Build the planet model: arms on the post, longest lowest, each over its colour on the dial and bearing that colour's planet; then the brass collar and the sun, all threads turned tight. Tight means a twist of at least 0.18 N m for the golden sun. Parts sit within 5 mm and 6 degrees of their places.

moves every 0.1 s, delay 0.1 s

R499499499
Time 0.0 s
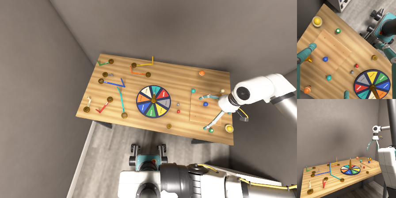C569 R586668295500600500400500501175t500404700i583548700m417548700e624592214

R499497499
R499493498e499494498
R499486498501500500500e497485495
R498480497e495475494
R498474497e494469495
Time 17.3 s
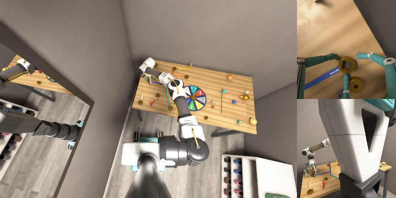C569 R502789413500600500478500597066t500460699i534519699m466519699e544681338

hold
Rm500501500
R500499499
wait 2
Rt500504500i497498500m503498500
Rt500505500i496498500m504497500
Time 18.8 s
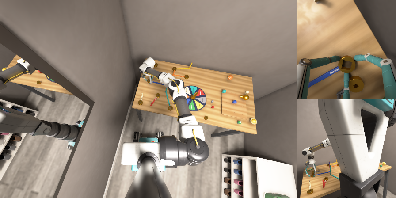C569 R502789413500600500478500597044t500474700i525514699m474515699e544681338

Rt500499500i496498500
Rt500508497i490494497m511494497
Rt500519494i477486492m526485492
Rt500530489i465479484m539479484
R500496498t500530489i463479483m539478483
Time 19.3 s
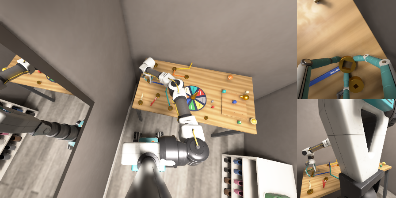C569 R502789413500600500478500597039t500477699i523513699m475514699e544681338

R501486498i463479484
R507475499500502500500t500527490
R524464500500507500500
R542459499500513500500e552472505
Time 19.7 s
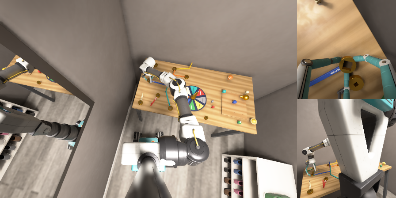C569 R503784413500600500479500598038t500478698i523513699m475515699e551677339

R558458498500520500500e563470501
R566460495500526500500e566471496
R570463492499532500500e564474491
R569465489499536500500e562476487
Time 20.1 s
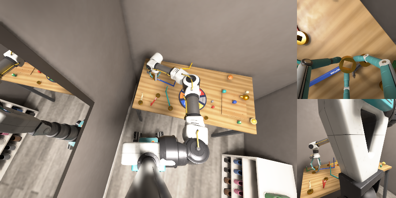C569 R522772412500600501502499600038t500478698i523514699m475515699e573667338

R566468487499539500500e558477483
R562471485500540500500
R558472483500541500500
R556474481499541499500
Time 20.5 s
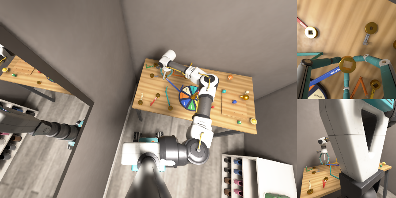C569 R541763409499600500539500592038t500478698i523514699m475515699e588661334

R553475479499541499500
R551475478499541500500e541485475
R550476476500541500500t500527491i462479483m540478483
R550475473500541500500
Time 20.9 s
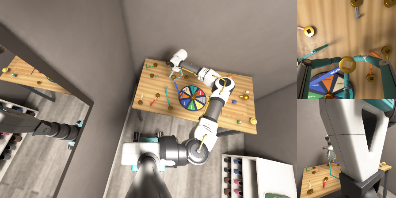C569 R559755403500600500577500564038t500478698i523514699m475515699e603656325

R550476470499541500500
R550475468499541500500
R550476465499541500500e538488460
R551475461500540499500
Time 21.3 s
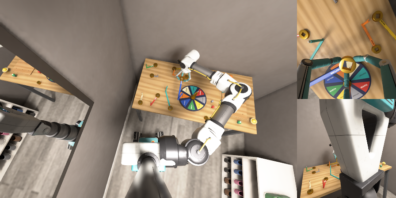C569 R576747394499600500598501522038t500478698i523514699m475515699e617652314

R553476455500539499500
R553477450499537500500
R552481446499533500500
R547487449499527500500
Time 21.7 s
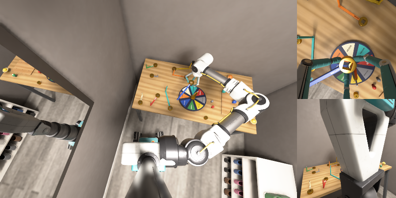C569 R596740378500600501596500472038t500478698i523514699m475515699e633649292

R535498459499519500500
R522506473499511500500
R510507485
R503504493499502499500
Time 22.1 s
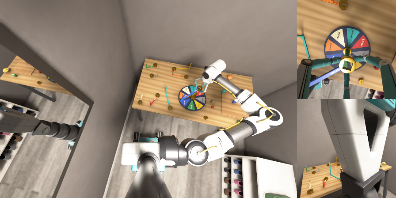C569 R607739366499600500588501453038t500478698i523514699m475515699e638651280

R500500497t500526491i462480483m540479482
hold
hold
R495506501500499500500
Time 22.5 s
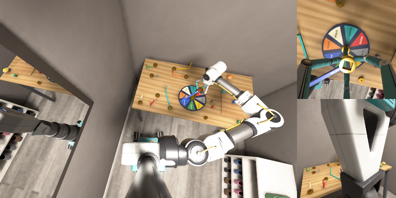C569 R608740365500600500588500452038t500478698i523514699m476515699e638651280

R492516503500498500500
R492532503e496506511
R495545502e496510509
R498553500e495511512
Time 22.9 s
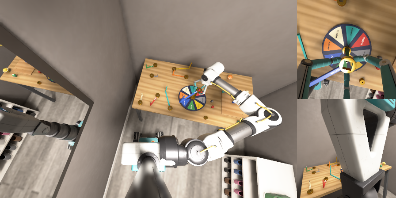C569 R606747366500600499588500453038t500478698i523514699m476515699e637652283

R499557498
R499558498
R498557498
R499549499
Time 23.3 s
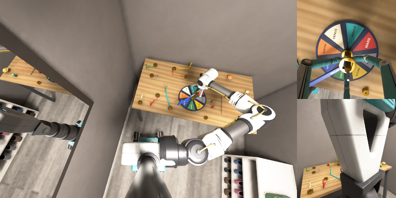C569 R606766366500600499588499453038t500478698i523514699m476515699e635657288

R499539499t500525492i461481483
R499527499
R499518499
R499510499501500500500
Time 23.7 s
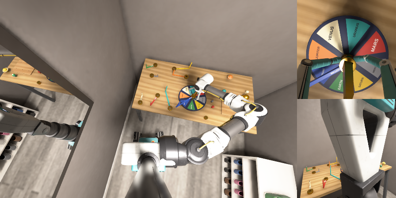C569 R606779366500600499588500453038t500478698i522514699m475515699e633661291

hold
hold
hold
R499499499t500519495i470485489m531484489
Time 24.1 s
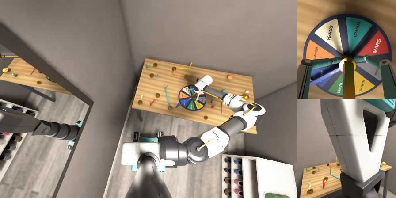C569 R606781366500600500588500453039t500478698i522514699m475515699e633662291

R499497499t500506498i490495497m511494497
R499496499t500499500i501500500m499500500
R499492499t500499500i501501500m499501500
R498481500t500499500i501501500m499501500e503492495
R495468500500498500500t500498500i501501500m499501500e504487494
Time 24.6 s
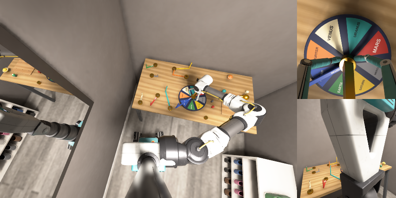C569 R606779366500600500588500453044t500476698i524516699m472517699e634661290

R480457504500491500500t500492500i504502500m496502500e502485498
R463454507500482500500t500491501i505502500e497485508
R449462509500470500500t500493501m498500500
R442475507500461500500t500496501i502500500
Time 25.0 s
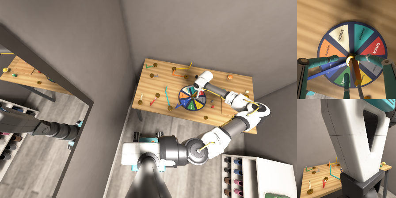C569 R596765369500600500595500469055t500467699i529518699m469518699e633656292

R444487502500455500500
R448495497500452500500
R454500492500451500500e489499517
R458503488500450500500e490499515
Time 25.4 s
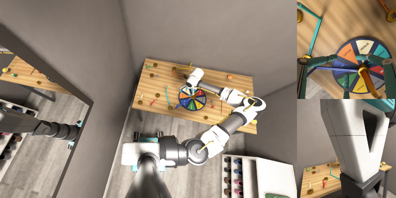C569 R579763368500600500598500522057t500465700i530517699m469518699e629656299

R462504484500450500500e491499513
R464505481500451500500
R466504477500451500500
R467505472500451500500
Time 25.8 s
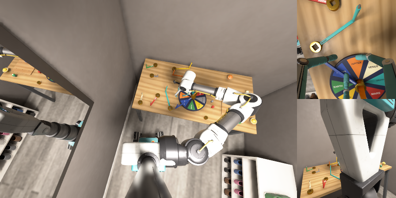C569 R569765364500600500575499566057t500465700i530517699m469518699e627656302

R467506465500450500500e498503502
R467509459499451500500e499502502
R468512451499455500500e500505500
R470516448499462501500e500509499
